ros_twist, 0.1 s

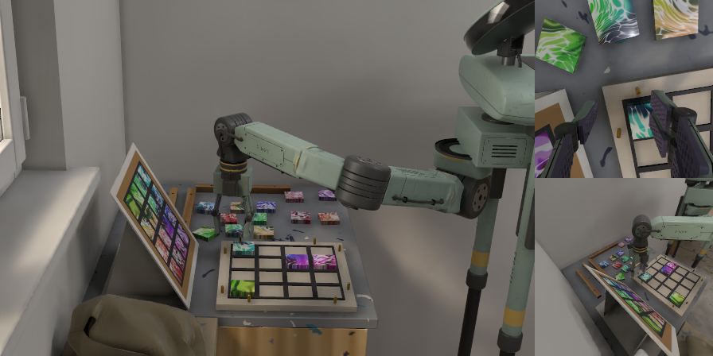R 749 -22 65, 0 0 -100, -99 17 0, 58. Base. Camera 707 1609 847, -2 -93 -37, -100 1 3

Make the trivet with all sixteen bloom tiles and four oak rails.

twist: {linear: {x: 0.164, y: -0.186, z: -0.039}, angular: {x: -0.01, y: 0.01, z: -1.04}}
gripper: {position: 0.058}
cmd_vel: {linear: {x: 0.000, y: 0.000}, angular: {z: 0.00}}
